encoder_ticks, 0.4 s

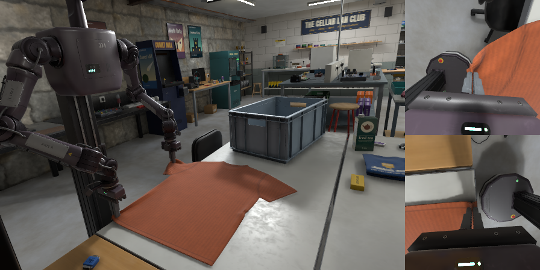R joints 5 35 -43 85 -50 -51 2, 325 -196 30, 0 0 -100, -100 3 0, 4. L joints -34 27 0 99 -41 -54 -41, 226 305 38, 0 0 -100, 100 -3 0, 3. Torso joints 895. Base. Camera 1090 -703 589, -51 80 -30, 85 52 -8
2101,2449,1562,3018,1477,1463,2067,4,1662,2358,2050,3170,1582,1432,1585,3,895,0,0,2048

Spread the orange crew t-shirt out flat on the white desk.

1989,2358,1740,3026,1523,1371,1880,2,1662,2358,2050,3169,1582,1432,1584,1,895,0,0,2048
